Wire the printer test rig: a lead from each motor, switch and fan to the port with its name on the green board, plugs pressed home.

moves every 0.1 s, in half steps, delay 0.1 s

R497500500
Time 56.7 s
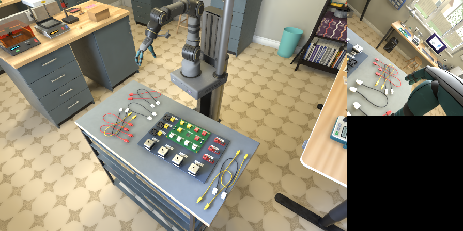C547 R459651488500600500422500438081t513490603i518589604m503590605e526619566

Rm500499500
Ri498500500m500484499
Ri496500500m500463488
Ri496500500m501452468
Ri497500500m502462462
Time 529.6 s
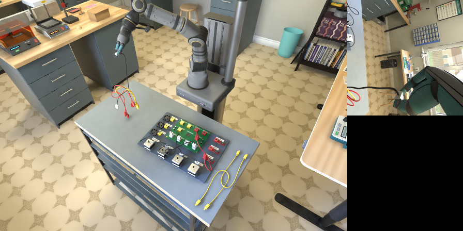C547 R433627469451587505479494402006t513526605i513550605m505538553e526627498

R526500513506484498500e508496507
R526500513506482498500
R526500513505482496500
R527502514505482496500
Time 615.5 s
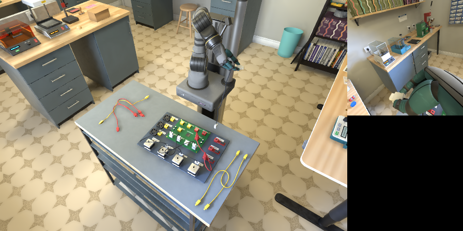C547 R556622422580559493474523406006t513525604i513550605m506538552e531619524

hold
hold
hold
hold
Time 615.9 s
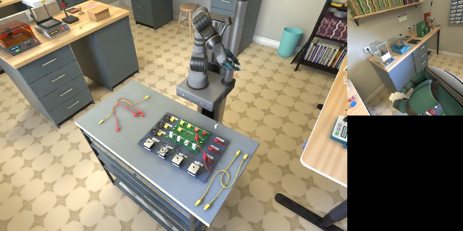C547 R556622422580559493474523406006t513525604i513550605m506538552e531619524

hold
hold
hold
hold
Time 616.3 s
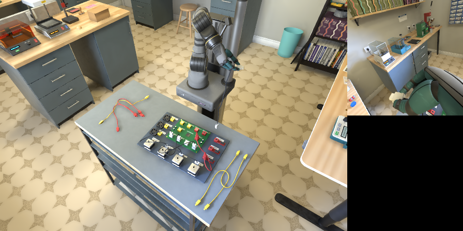C547 R556622422580559493474523406006t513525604i513550605m506538552e531619524

hold
hold
R504502502
R513506503t503520493i503481492
R528514503
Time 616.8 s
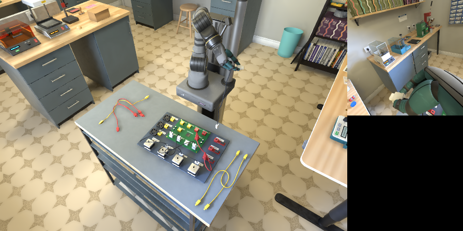C547 R557623422580559493474523406006t513525604i514550605m506538552e531619524

R537520504
R536526507
R526528510t507519493i495481490
R507530512
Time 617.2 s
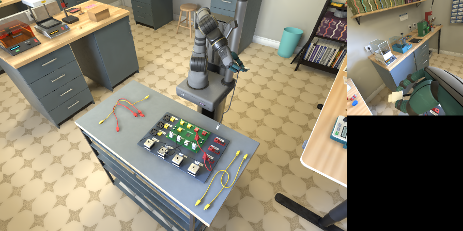C547 R564627423580559493474523406003t509527604i521549605m506538552e532619527

R490532516t510518493i496480490
R472534523i500481491
R460536530i502482492
R451542535
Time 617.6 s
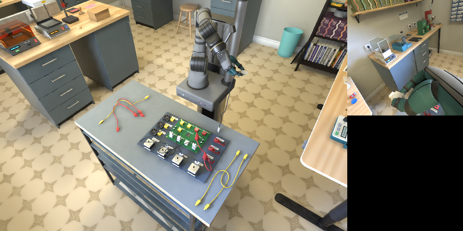C547 R561633427580559492474523406005t519526604i513550605m506538552e533619532

R446548539t499519493i503483493
R442558539t498519493i502482492
R439566539
R438578538
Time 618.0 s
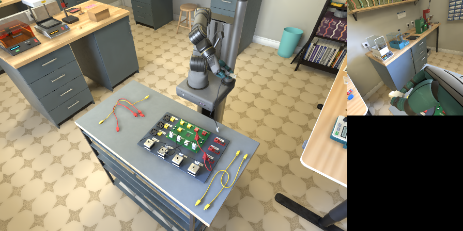C547 R552641433580559492474523406005t519526604i514550605m506538552e534620537

R438586535
R440592531t498519493i501481492
R441594525
R443598518
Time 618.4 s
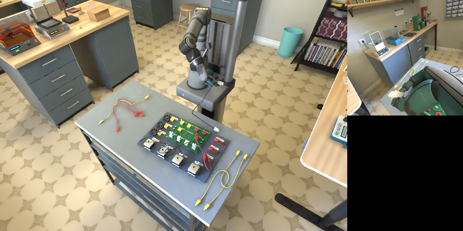C547 R542657439580559492474523406005t517526604i514550605m506538552e534621542

R445596511
R457580507501500502500
R468558502
R483532501
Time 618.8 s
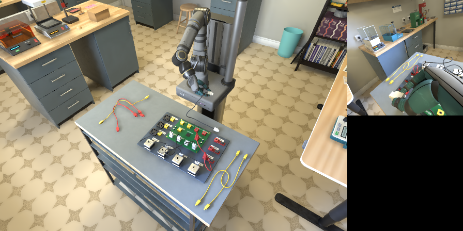C547 R533673441580559493474523406005t517526604i513550605m506538552e532620539

hold
Rt498518494
hold
hold
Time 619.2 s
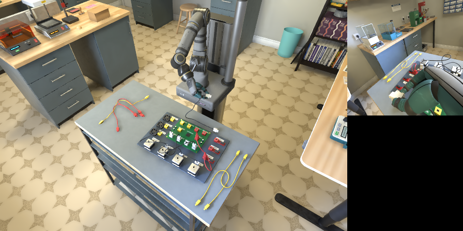C547 R532675441580560493474524406006t516526604i513550605m506538552e532620537

hold
hold
hold
R500500500
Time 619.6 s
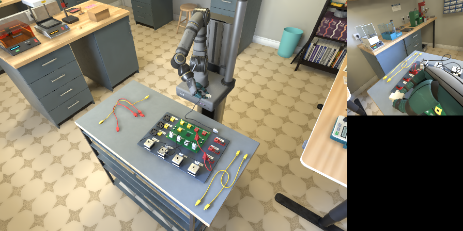C547 R532675441580560493474524406006t514525604i513550605m506538552e532620537

hold
hold
hold
R494502492498494501500
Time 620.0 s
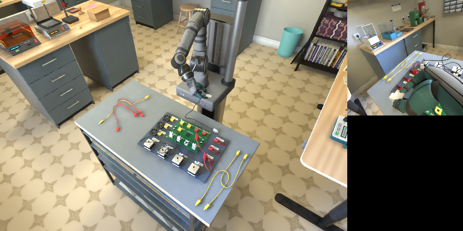C547 R532676441580560493474524406006t514525604i513550605m506538552e532620537

R488506482498486504500
R479512468496474508500
R473518460496464511500
R471520454494458515500
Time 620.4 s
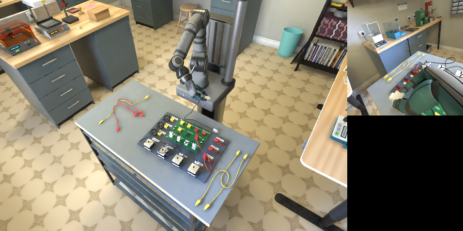C547 R529677437578563502486521403006t514525604i513550605m506538552e529619527

R469522453494458518500
R471520454492458519500
R473518457492460522500
R476516461489462524500
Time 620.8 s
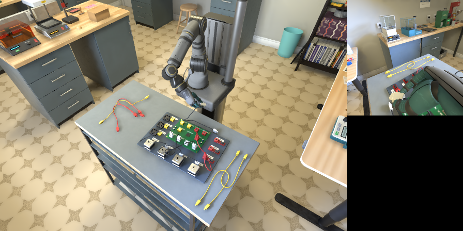C547 R524681429567572519510517402006t513525604i513550605m506538552e524622511

R477516462487464526500
R479514465487466529500
R479514465486466530500
R482512468484468531500
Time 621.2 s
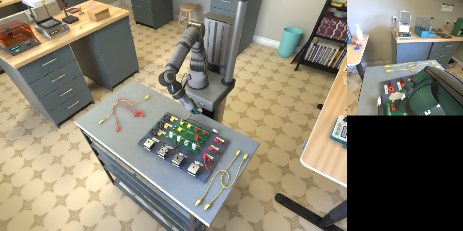C547 R520685423549583526529513405006t513525604i513550605m506538552e521625503

R482512471483470529500
R484510474481472531500
R485510476480472532500
R487510477478472533500
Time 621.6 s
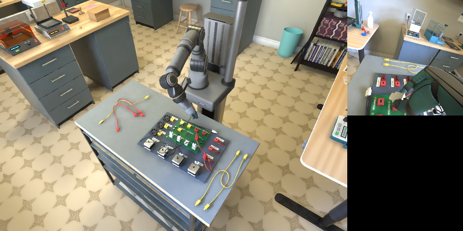C547 R516687418530592524542510410006t513525604i513550605m506538552e521626499

R487510477478474533500
R485510479477474532500t501520493
R486510480474476531500
R488510482473476530500
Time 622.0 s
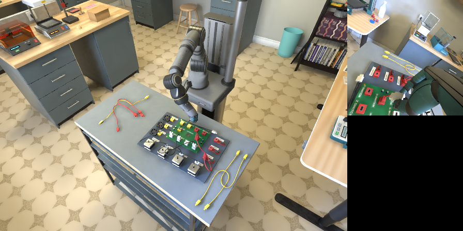C547 R513689413505599512556507418006t513525604i513550605m506538552e522626499

R488510482471478531500
R486512483471478531500
R486516483470478530500
R486524483469478528500
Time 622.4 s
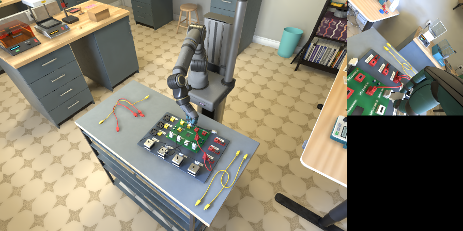C547 R510692409486599493566504425006t513525604i513550605m506538552e523625501

R486534483467478526500e506496508
R487542484467480526500
R487546484468480524500
R488554489474486519500
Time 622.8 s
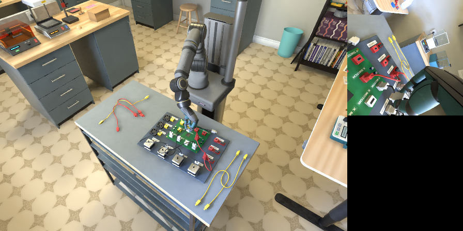C547 R508697406474593474574502433006t513525604i513550605m506538552e524625502

R489560493480490514500
R495556497489494509500
R497544500
R498524501
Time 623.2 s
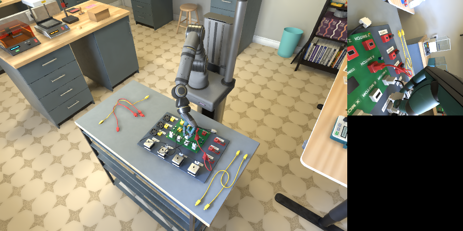C547 R507707404469587462578501437006t513525604i513550605m506538552e521626501

R498510501
hold
R500500500
hold
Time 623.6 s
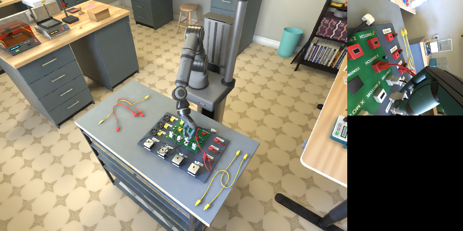C547 R507709404469587462578501437006t513525604i513550605m506538552e521626500

Rt503519493i503482492
R498502501497500500500t503517494i503483493
R498508504493502501500t503516494i503485494
R499514506486502501500t502515495
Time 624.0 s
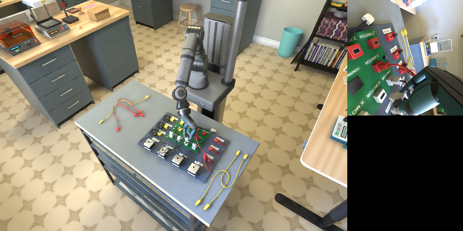C547 R507710404469587461578500438006t514525604i513550605m506538552e521626499

R498520507484504503500i502486495
R497520505t501514496
R498518504494502502500
R498512501i502486495
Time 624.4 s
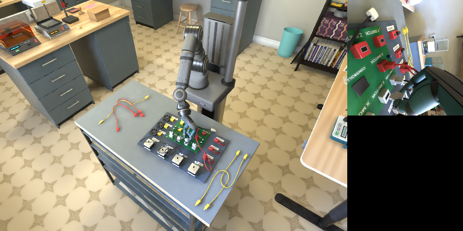C547 R507713405467583455577496436006t514525604i514550605m506538552e519626500

R498510501i502487495
R498506501t500514496i502485495
R498506501
hold
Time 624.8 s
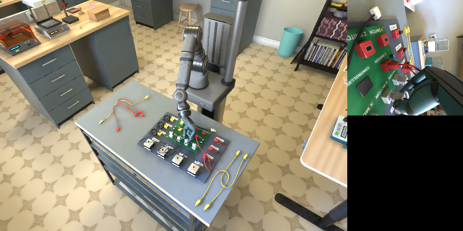C547 R507715405466583455577496436006t513525604i513550605m506538552e518627500

hold
hold
R497502500499500498500t503521493i504480491
R499504498499502498500t503522492i504478490
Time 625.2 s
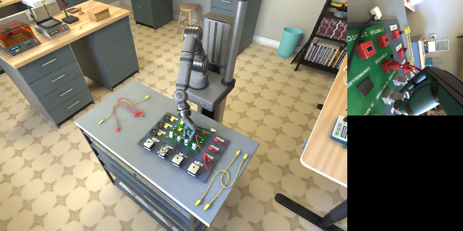C547 R507715405466583455577496436006t512525604i513550606m506538552e518627500

R499504498497504497500
R499504498t503522492
R497504500
R497504500500502497500
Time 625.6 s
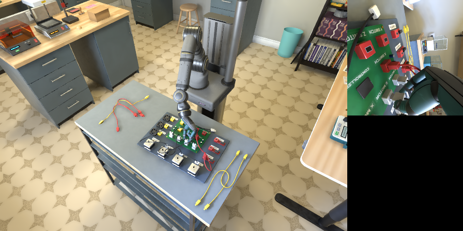C547 R507715405466582454576494435006t512525604i514550605m506538552e518627500

Ri503478490
hold
hold
R497506500499502498500
